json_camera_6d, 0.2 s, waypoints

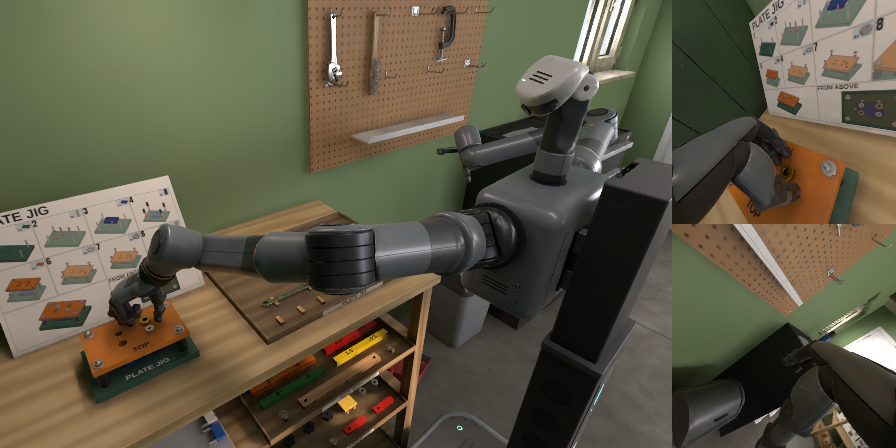R 477 -197 1486, 29 72 63, 28 -70 66, 96, tips 17 -13 122, 29 106 123, 6 107 125, -18 107 121. L -403 193 871, -2 83 56, 100 -2 7, 35, tips 17 -20 124, 26 -71 125, 6 -71 124, -13 -40 62. Base. Camera 687, 1 -87 -49
{"right": {"position": [0.477, -0.197, 1.486], "rotation": [-0.916, 0.016, 0.402, 0.278, -0.696, 0.662], "gripper": 0.096, "thumb": [0.017, -0.013, 0.122], "index": [0.029, 0.106, 0.123], "middle": [0.006, 0.107, 0.125], "ring": [-0.018, 0.107, 0.121]}, "left": {"position": [-0.403, 0.193, 0.871], "rotation": [-0.071, -0.557, 0.828, 0.997, -0.023, 0.070], "gripper": 0.035, "thumb": [0.017, -0.020, 0.124], "index": [0.026, -0.071, 0.125], "middle": [0.006, -0.071, 0.124], "ring": [-0.013, -0.040, 0.062]}, "base": [0.000, 0.000, 0.000]}

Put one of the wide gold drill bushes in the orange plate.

{"right": {"position": [0.478, -0.196, 1.486], "rotation": [-0.916, 0.017, 0.402, 0.277, -0.698, 0.660], "gripper": 0.096, "thumb": [0.017, -0.013, 0.122], "index": [0.029, 0.106, 0.124], "middle": [0.006, 0.107, 0.125], "ring": [-0.018, 0.107, 0.121]}, "left": {"position": [-0.403, 0.194, 0.871], "rotation": [-0.071, -0.555, 0.829, 0.997, -0.022, 0.070], "gripper": 0.036, "thumb": [0.017, -0.021, 0.124], "index": [0.026, -0.072, 0.125], "middle": [0.006, -0.075, 0.124], "ring": [-0.013, -0.040, 0.065]}, "base": [0.000, 0.000, -0.001]}
